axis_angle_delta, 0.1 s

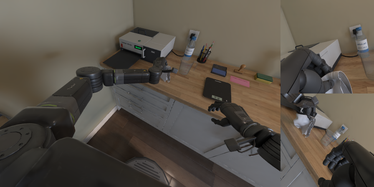R 392 -185 1062, 38 17 -91, 82 38 42, 28, tips 15 25 124, 21 68 125, 4 68 125, -13 69 122, -28 71 109. L 686 95 1043, 65 -23 -73, -76 -32 -57, 0, tips 14 -36 124, 23 -51 125, 4 -51 126, -12 -47 121, -28 -49 109. Base. Head 22 50. Camera 63 28 1478, 59 24 -77, 38 -93 0

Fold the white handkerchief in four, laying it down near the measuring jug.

right position: 0.0 0.0 0.0; rotation: -0.66 -0.75 0.02 0.1; gripper: 2.8; thumb: 0.0 0.0 0.0; index: 0.0 0.0 0.0; middle: 0.0 0.0 0.0; ring: 0.0 0.0 0.0; little: 0.0 0.1 0.0
left position: 0.3 0.2 1.5; rotation: -0.70 0.64 0.32 4.7; thumb: 0.4 -2.1 -0.8; index: -0.3 1.1 -0.5; middle: 0.1 0.8 -0.4; ring: 0.0 0.2 -0.1; little: 0.0 -0.1 0.0
